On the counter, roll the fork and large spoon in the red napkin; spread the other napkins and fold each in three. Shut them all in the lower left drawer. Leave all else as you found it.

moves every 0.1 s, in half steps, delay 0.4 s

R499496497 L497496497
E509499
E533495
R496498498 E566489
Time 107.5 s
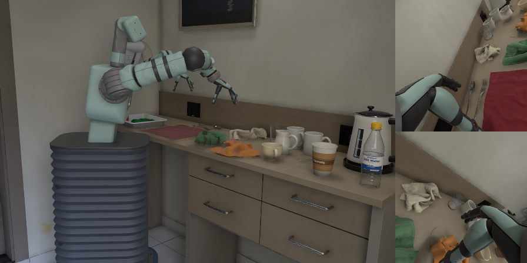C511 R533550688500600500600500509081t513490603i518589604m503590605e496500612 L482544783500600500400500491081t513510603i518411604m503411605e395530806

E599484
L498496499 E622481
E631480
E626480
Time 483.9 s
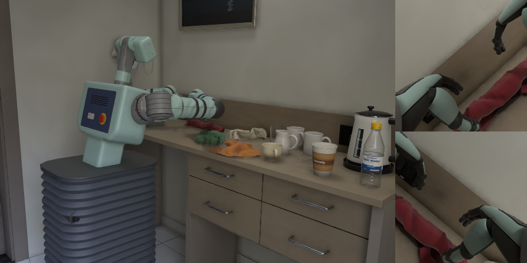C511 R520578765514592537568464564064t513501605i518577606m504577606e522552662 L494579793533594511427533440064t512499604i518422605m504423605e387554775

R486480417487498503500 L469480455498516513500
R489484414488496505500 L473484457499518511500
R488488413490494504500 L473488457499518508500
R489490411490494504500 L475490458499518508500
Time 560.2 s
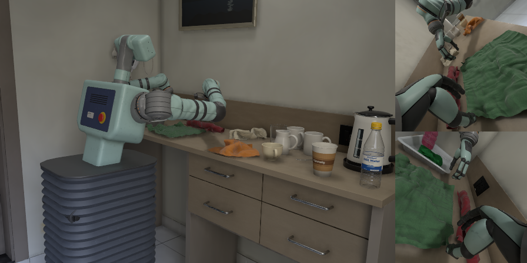C511 R510579752497600498479502598040t513513604i518566605m504566605e521557661 L470578793501600502413500548041t512488604i518434605m503434605e385545775

hold
R500496497
hold
hold
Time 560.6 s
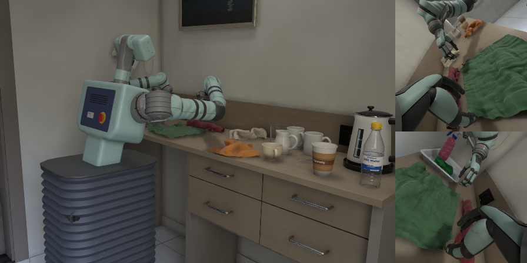C511 R509577752500600500465500594040t513513604i518566605m504566605e521556662 L469577793501600500413500549041t512488604i518434605m503434605e384544775

R490498498 L502498496
R480498499 L505500496503502500500
R464498502500502500500 L509504495504506499500
R447500506500504500500 L513508494505508496500
R430500508502504499500 L515512493506508495500
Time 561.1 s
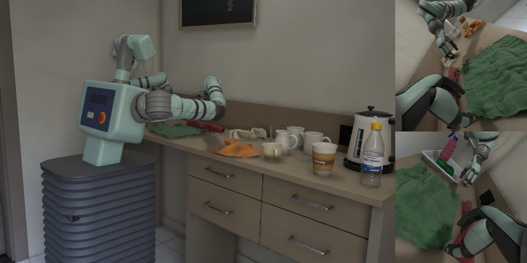C511 R509576752500600500464500593040t513513604i518566605m504566605e520556662 L469577793501600500413500548041t512488604i518434605m503434605e384544775

R420500508501504502500 L518514493507510496500
R418500510501506502500 L519514494507510496500
R418500510500506500500 L520514493508510493500
R418500510500504500500 L519514494508510493500
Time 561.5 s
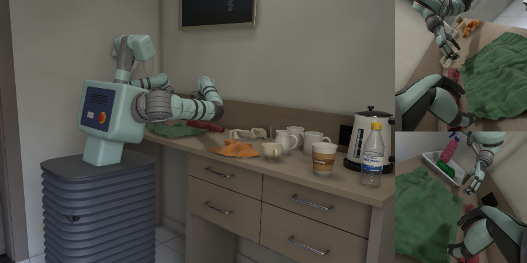C511 R499577754500600500466500594040t513513604i518566605m504566605e519557664 L471579793502600503415500552041t512488604i518434605m503434605e386545775

R418502510500504500500 L519514494507510496500
R418502510500506500500 L519516494509510495500
R421504510501506502500 L518516493508510493500
R427514510 L513516494505506496500
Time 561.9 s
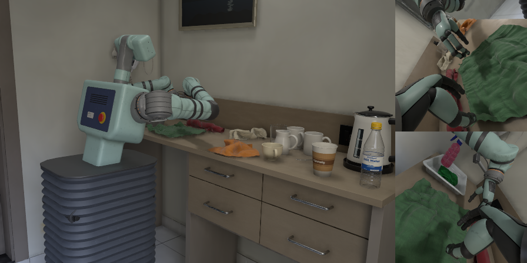C511 R481578757500600500470500595040t513513604i518566605m504566605e514557669 L476583792507599508419501559041t512488604i518434605m503434605e389548775

R433522508 L510516496502504499500
R437530507 L507516496
R441534509 L505516496
R448532508 L503518497
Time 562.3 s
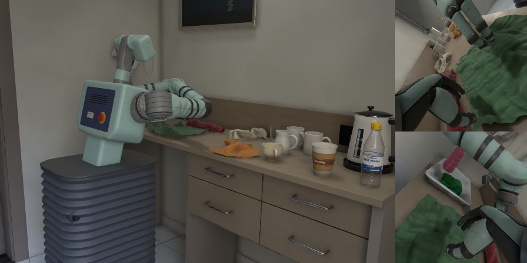C511 R461580760500600500474500596040t513513604i518566605m504566605e505556677 L480588792511599513424500565041t512488604i518434605m503434605e393552774

R456530504 L503516497
R473528499 L503514497
R487524498 L502514496
R497522497 L499514496
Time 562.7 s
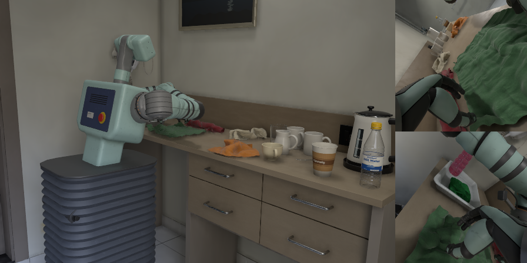C511 R450587762500600500474500596040t513513604i518566605m504566605e498558680 L481592792511599513425500566041t512488604i518434605m503434605e394554774

R497520497 L499514496
R497518497 L500512497
R499514496 L500508497
R499510496 L500504497
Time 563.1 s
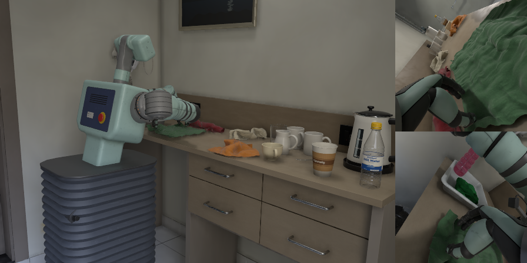C511 R444595763500600500474500596040t513513604i518566605m504566605e494563681 L482596792511599513425500566041t512488604i518434605m503434605e395557773

R500504497 L499504496
hold
hold
R500498497 L499502498501500502500i501499501
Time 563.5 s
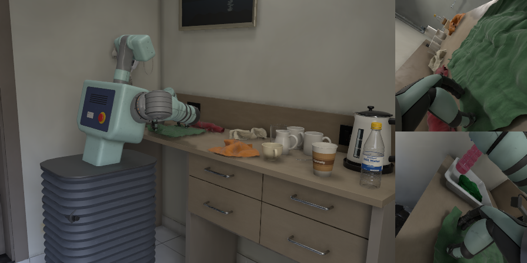C511 R444598763500600500474500596040t513513604i518566605m504566605e493565681 L482599792512599513425500566041t512488604i518434605m503434605e395558773

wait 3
R497498497 L499504498i501498501
R493498495
R488498492
R487498491
R487498491
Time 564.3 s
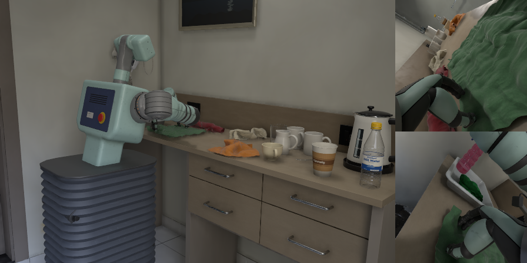C511 R444599763500600500474500596040t513513604i518566605m504566605e493565681 L482599792512598513424501566040t512488604i517435605m503434605e395558773

R487498491m499500500 Li501497500
R485498489
R485498489
R485498489
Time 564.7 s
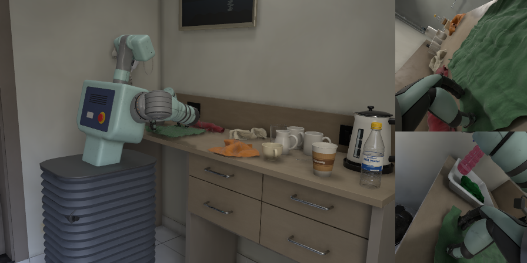C511 R441599762500600500474500596040t513513604i518566605m504566605e493566681 L482598792512598513424501566040t512488604i517435606m503434605e395558773

R485498492
R488498492m501500500
R491498492
hold
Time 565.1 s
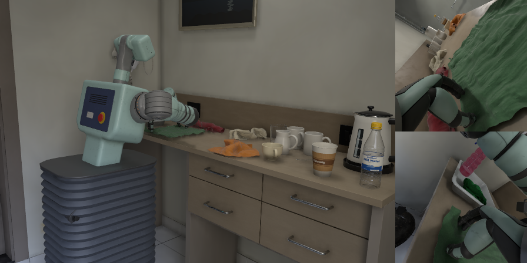C511 R438599760500600500474500596040t512513604i518566605m503566605e492566681 L482599792512598513424501566041t512488604i518435605m503434605e395558773

Rt501500500
Li501497500
hold
hold
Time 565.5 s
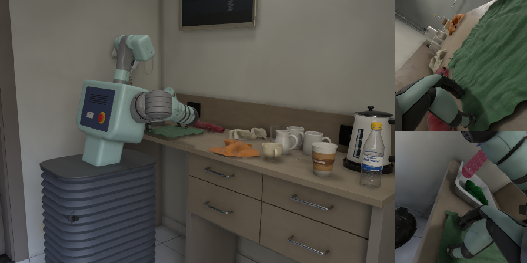C511 R436599759500600500474500596040t512513604i518566605m503566605e491566682 L482599792512598513424501566041t512488604i518435605m503434605e395558773

R500492497 Li501497500
R500484497t502500501
R503470497t501500500
R509458498t500501500 Li501497501
R526458499502498499500t499500500
R541466499500494497500
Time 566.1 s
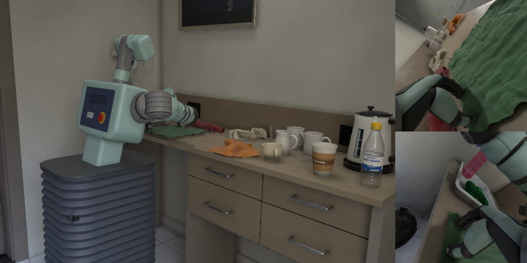C511 R436597759500600500474500596040t513513604i518566605m504566605e491565682 L482599792512598513424501566041t512488604i518434605m503434605e395558773

R554474498502490496500
R564480500502490496500
R568484499502490496500
R567484498502488496500
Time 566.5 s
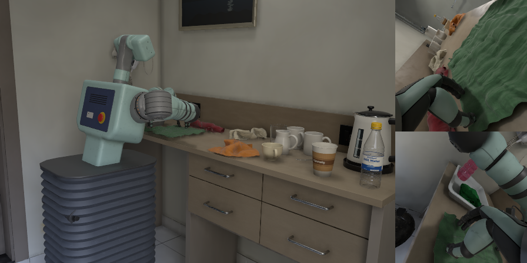C511 R440590759500600501472500596040t513513605i518566605m504566605e493562682 L482599792512598513424501566041t512488604i518434605m503434605e395558773

R565484499502488496500
R565484499502490496500
R565484499500490494500
R567486501500490494500
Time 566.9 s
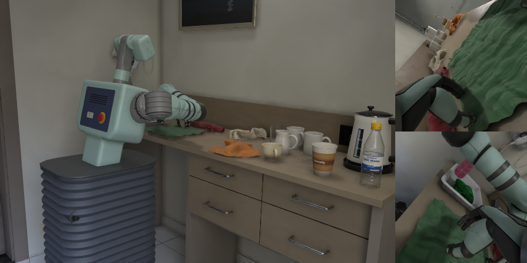C511 R455586759504600502463499593041t513513605i518566605m504566605e503560677 L482599792512598513424501566041t512488604i518434605m503434605e395558773

R567496501502490496500 Li501496501
R565504502503490497500
R566510503503490495500
R566512503503490495500
